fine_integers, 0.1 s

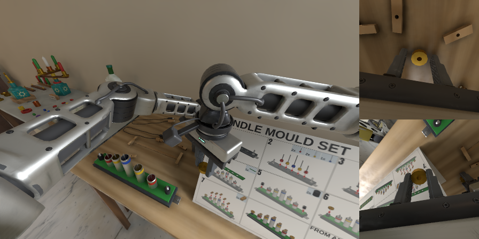R 325 25 963, 0 0 -100, 59 81 0, 27. L 542 69 796, 0 -1 -100, 91 -41 0, 46. Base. Camera 124 27 1244, 78 25 -58, 30 -95 0
32546,2471,96337,9802,29832,41,2718,54212,6877,79629,26308,17062,-13,4584,0,0,0

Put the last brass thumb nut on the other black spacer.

32543,2469,96357,9804,29831,41,1802,54212,6877,79630,26383,16947,-13,584,-2,2,-3
